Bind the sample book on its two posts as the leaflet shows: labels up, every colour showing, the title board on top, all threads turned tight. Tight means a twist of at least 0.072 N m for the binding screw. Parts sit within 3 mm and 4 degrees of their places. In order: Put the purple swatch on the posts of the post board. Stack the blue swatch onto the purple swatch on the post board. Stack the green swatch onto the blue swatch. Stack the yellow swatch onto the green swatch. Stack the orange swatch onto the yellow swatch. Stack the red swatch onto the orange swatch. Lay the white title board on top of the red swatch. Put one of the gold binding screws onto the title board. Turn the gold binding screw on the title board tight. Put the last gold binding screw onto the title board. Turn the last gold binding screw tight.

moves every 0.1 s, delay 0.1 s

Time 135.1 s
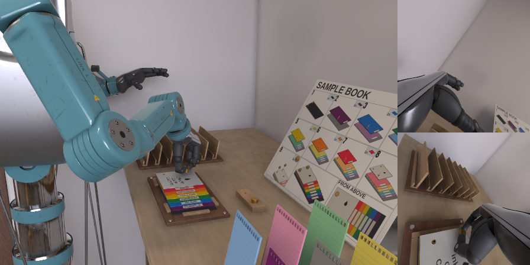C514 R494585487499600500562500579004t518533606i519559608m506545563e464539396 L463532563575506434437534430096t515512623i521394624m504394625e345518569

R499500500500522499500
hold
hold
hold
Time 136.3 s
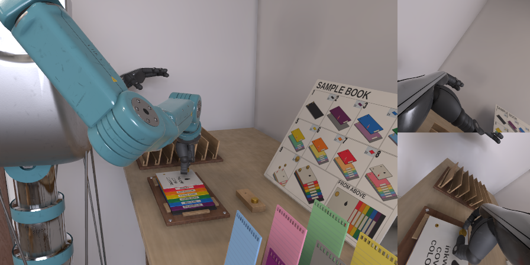C514 R494585487501600499501501600010t518529606i518563608m506545563e474532395 L463532563575506435437534430096t515512623i521394624m504394625e345518569

R500499501501443501500m500499505
R499499502500441501500m500500506
R499499502500439501500m500500506
R498499501500438501500m500500506
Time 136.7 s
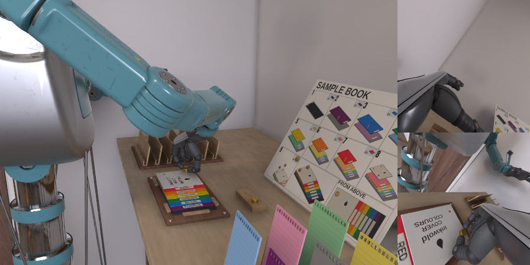C514 R493585488501600500426500567010t518529606i518565607m506544568e485523408 L463532563575506435437534430096t515512623i521394624m504394625e346518569

R498499500499438500500i499500500m500499505
R498499500499438500500
R498500500499438500500e495479559
R499501500499439499500
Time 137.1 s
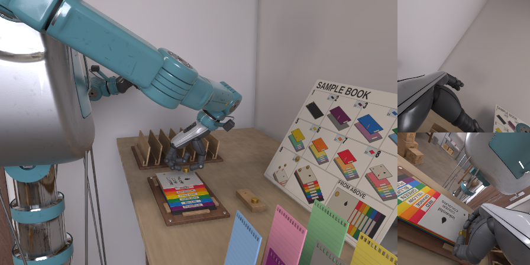C514 R493585488499600501401499483010t518529606i518565607m506543573e487517433 L463532563575506435437534430096t515512623i521394624m504394625e345518569

R501501499499439499500t499500500
R500501499499439499500
R500501499499454499500
R500500499499478499500
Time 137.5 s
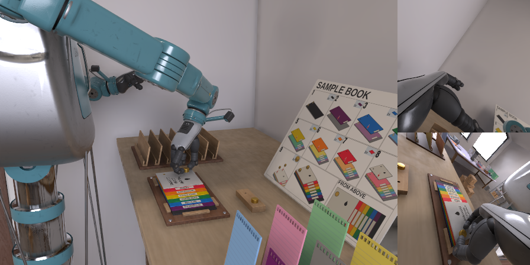C514 R493585488499600501449500414010t517529606i518565607m506543574e483511449 L463532563575506435437534430096t515512623i521394624m504394625e345518569

R500500500499494499500
R500500500
hold
Rt500505500i500496500
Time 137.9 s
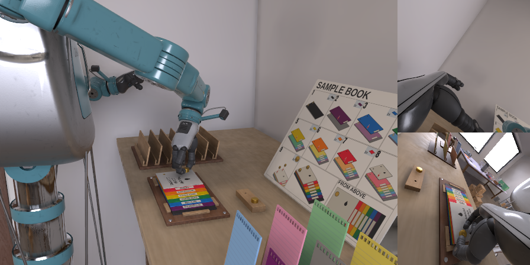C514 R493585487500600500458500409010t517529606i518565607m506543574e483511450 L463532563575506435437534430096t515512623i521394624m504394625e345518569

R500500500500501500500
R500500500500502500500i500495500
R500500500500504500500t500498500i500495500
R499501500500507500500i500498500
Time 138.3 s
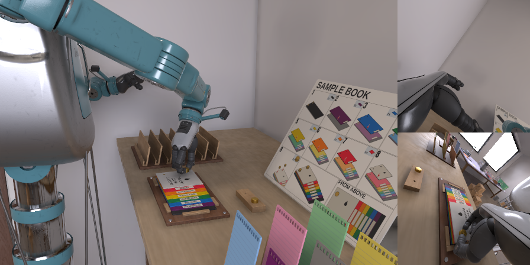C514 R493585488500600500457500410005t517532607i518561608m506543574e483511450 L463532563575506435437534430096t515512623i521394624m504394625e345518569

R500501500500510500500t500501499i500499499
R500500500500524500500t501505498i501497498m500500498
R500500501500544500500t501507497i501495497m500500497e505501487
R501500500500556500500m500500497
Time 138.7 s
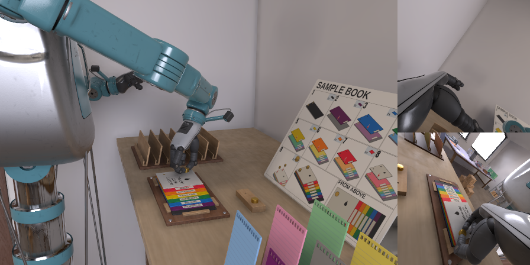C514 R492586488500600500434500425004t517532606i519559607m506543573e483512449 L463532563575506435437534430096t515512623i521394624m504394625e345518569

R501500500501560500500t501507498i501494498m500500497
R501500500501561500500m500500497
R501500500500561500500m500500497e508516442
R501500500500560501500t501507497m500500497
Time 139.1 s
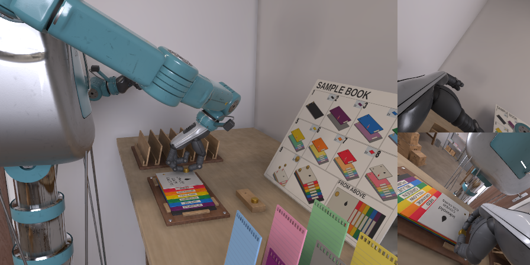C514 R493585488501600500400501503003t517533606i519559608m506543569e487516435 L463532563575506435437534430096t515512623i521394624m504394625e345518569

R501501499501560500500
R501501499501560500500m500500497
R501501499501559500500e487511445
R500501499501557500500e478517455
